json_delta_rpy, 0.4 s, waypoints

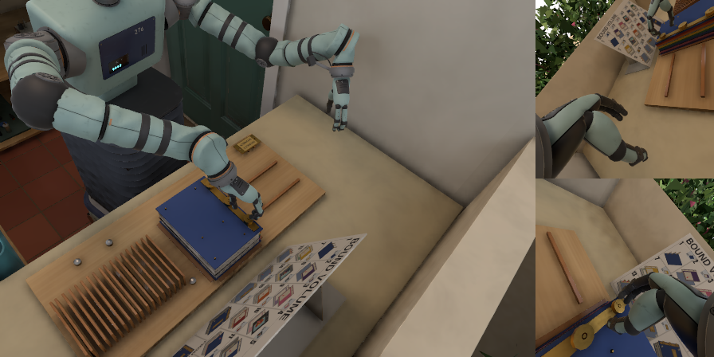R 646 -143 118, 0 0 -100, 98 21 0, 34, tips 13 16 105, 20 62 105, 5 63 105. L 667 229 167, 0 0 -100, -73 68 0, 60, tips 13 -3 104, 18 -76 105, 4 -76 105. Base. Camera 913 -549 858, -30 55 -78, 81 58 10

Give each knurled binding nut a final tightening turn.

{"right": {"position": {"x": -31.7, "y": 3.5, "z": 0.4}, "rotation": {"roll": 0.1, "pitch": -0.4, "yaw": 32.2}, "grip": 0.43, "thumb": {"thumb_x": 0.0, "thumb_y": 0.3, "thumb_z": 0.1}, "index": {"index_x": 0.0, "index_y": 0.1, "index_z": 0.0}, "middle": {"middle_x": 0.0, "middle_y": -0.2, "middle_z": 0.1}}, "left": {"position": {"x": -0.2, "y": -0.7, "z": 0.3}, "rotation": {"roll": 0.3, "pitch": 0.0, "yaw": 0.2}, "thumb": {"thumb_x": 0.2, "thumb_y": -0.7, "thumb_z": 0.1}, "index": {"index_x": -0.1, "index_y": -0.3, "index_z": -0.1}, "middle": {"middle_x": 0.0, "middle_y": -0.1, "middle_z": 0.0}}, "base": {"forward": 0.0, "left": -0.2, "turn_left": 0.0}}
